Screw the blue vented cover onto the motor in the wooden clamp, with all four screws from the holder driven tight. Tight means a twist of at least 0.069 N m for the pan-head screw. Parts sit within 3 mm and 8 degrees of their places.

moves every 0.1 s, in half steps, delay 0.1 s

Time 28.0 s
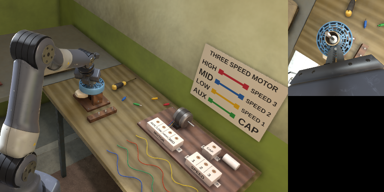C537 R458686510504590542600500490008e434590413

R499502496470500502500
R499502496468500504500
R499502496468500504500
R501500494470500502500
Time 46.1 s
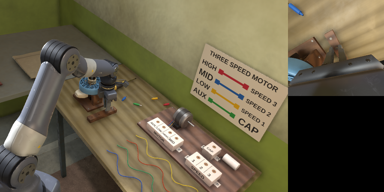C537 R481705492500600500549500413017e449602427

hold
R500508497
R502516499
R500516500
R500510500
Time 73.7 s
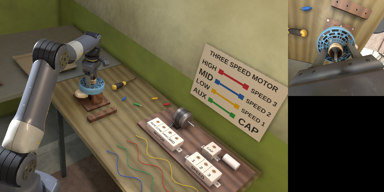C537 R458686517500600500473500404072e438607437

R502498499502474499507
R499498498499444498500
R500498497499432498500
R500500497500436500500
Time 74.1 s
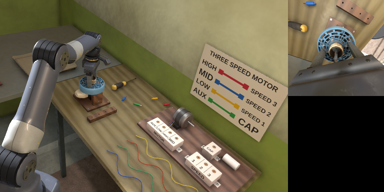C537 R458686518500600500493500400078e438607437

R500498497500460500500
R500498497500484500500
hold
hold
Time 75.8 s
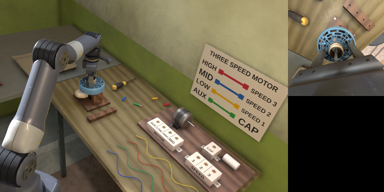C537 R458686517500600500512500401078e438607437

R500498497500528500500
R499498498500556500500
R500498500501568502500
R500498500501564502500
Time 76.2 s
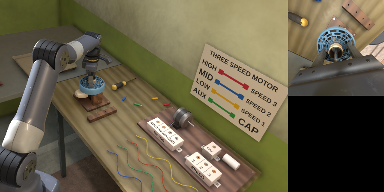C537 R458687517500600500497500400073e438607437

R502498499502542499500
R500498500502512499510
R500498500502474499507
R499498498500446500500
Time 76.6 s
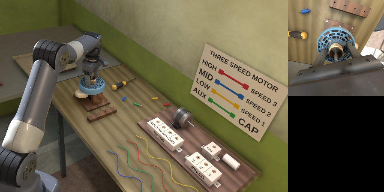C537 R459687517500600499468500405074e438608437

R500498497500434500500
R500500497500436500500
R500498497499460498500
R500498497502492499489
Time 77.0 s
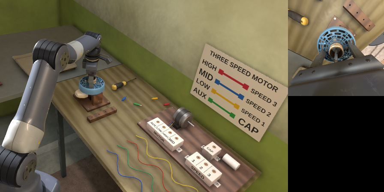C537 R458687517500600500512500401078e438607437

R500498497502526499500
R500498500501556502500
R502498499501570502500
R502498499501568502500
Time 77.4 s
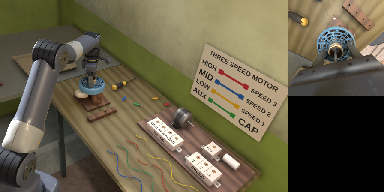C537 R458686517500600500499500400072e438607437

R500498500500542500504
R500498500500516500510
R500498500500504500509
hold
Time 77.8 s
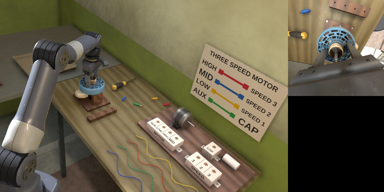C537 R459687517501600499467499406071e438608437

hold
R500498497503500500512
R500494497
R499490496500496500500
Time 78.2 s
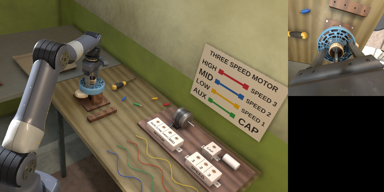C537 R459686518500600500466500406082e438607437

R499490498500480500500
R499494498500460500500
R500496497499436498500
R502496499499418498500
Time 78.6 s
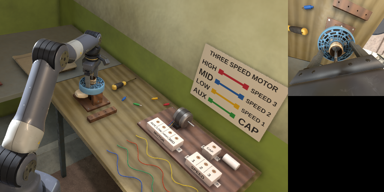C537 R458685517500600500477500403092e438607437

R502496499499410498500
R500498497499410498500
R499498498499408498500
R499498498499408498500
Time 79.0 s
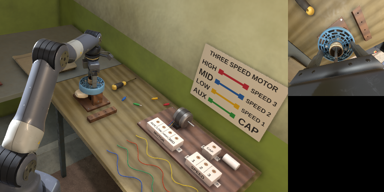C537 R459685517500600500537500407092e438607437

R500498497499410498500
R500498497499408498500
R500498497499406498500
R500500497500412500500
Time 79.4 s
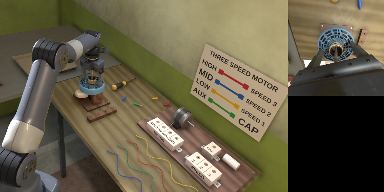C537 R458685517500600500592500461092e438607437

R502500499500428500500
R502500499499448498500
R499500498499472498500
hold
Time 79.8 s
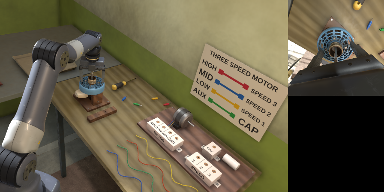C537 R459685517500600500599500514092e438607437

hold
hold
R500502497501500502486
R500506497
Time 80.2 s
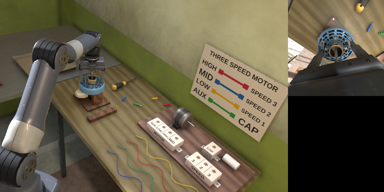C537 R458685518500600500598500518092e438607437

R500504497
hold
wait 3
R500498497500500500489
R499500498
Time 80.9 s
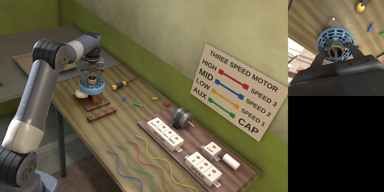C537 R458686517500600500598500518078e438607437

hold
hold
R502500499500518500500
R502500499500546500500
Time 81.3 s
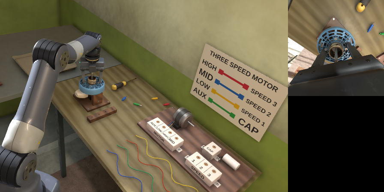C537 R458686517500600500598500519070e438607437

R500500497500564500506
R500498497501570502500
R500498497501556502500
R499498498501528502500
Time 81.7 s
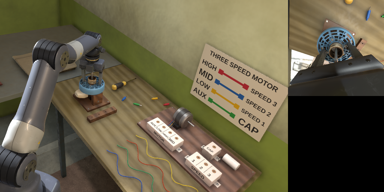C537 R458686517500600500599500485073e438607437

R499498498500492500510
R499498498500456500507
R502498499500438500500
R502498499500432500500
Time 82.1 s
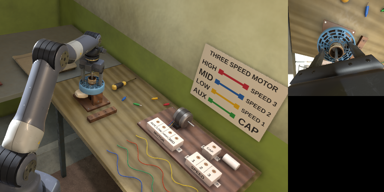C537 R458686517500600500598500481080e438607437

R500498497500446500500
R500500497500474500500
R500498497500510500489
R499498498500544500500
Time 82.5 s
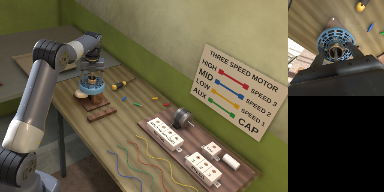C537 R458686517500600500598500518077e438607437

R500498497502564499500
R500498497503570500500
R500498497501556502500
R500498500500528500504
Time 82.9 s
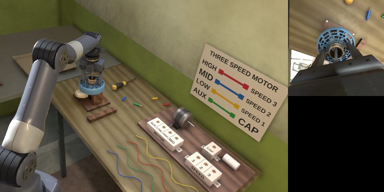C537 R458687517500600500598500478072e438607437

R500498500500492500510
R499496498500456500507
R500498497500436500500
R500498497500432500500
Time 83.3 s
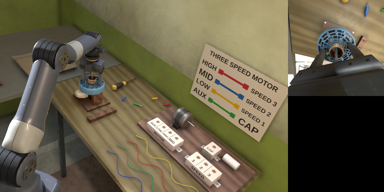C537 R458686518500600500598500481077e438607437

R500498497499446498500
R500498497499474498500
R499500498500508500489
R500500497501542502500
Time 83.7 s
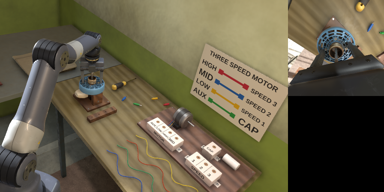C537 R458686517500600500598500518077e438607437

R500498497501564502500
R500498497501570502500
R500498500501556502500
R499498498501528502504
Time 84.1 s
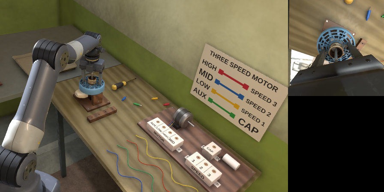C537 R458686517500600500598500479072e438607437

R499498498500492500510
R500498497500458500507
R500498497500436500500
R500498497500430500500
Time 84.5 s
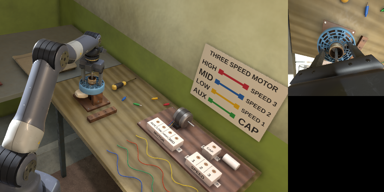C537 R458686518500600500598500480077e438607437

R499498498500448500500
R500498497500476500500
R500498497500508500489
R502498499500542500500
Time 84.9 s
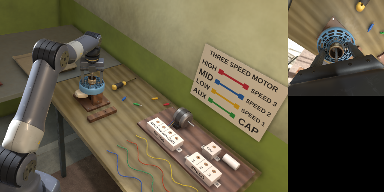C537 R458686517500600500598500518077e438607437

R500498500501564502500
R500498497501572502500
R500498497501556502500
R500498497500528500504
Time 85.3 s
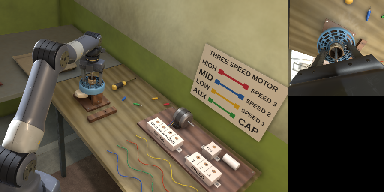C537 R458687518500600500598500478072e438607437

R499498498500492500510
R499498498500458500507
R500498497500436500500
R500498497499430498500
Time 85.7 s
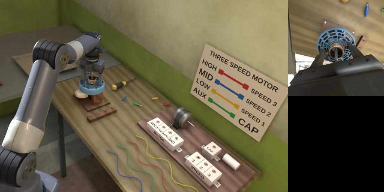C537 R458686518500600500598500480077e438607437

R500498497499446498500
R499498498500474500500
hold
hold
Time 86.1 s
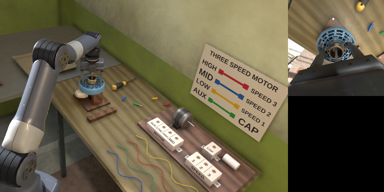C537 R458686517500600500598500518077e438607437

R500498497500530500489
R500498497501558502500
R502498499503566500500
R500498497501564502500
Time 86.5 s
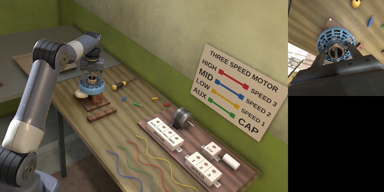C537 R458686517500600500600500497073e438607437

R500498497501542502500
R499498498500512500510
R500498500500474500507
R502498499500444500500
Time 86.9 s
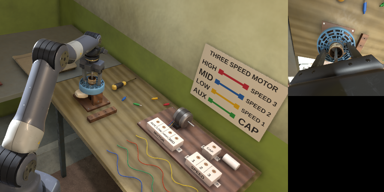C537 R458686517500600500594500467074e438607437

R500498497500432500500
R500498497499436498500
R500498497499460498500
R499500498500490500500
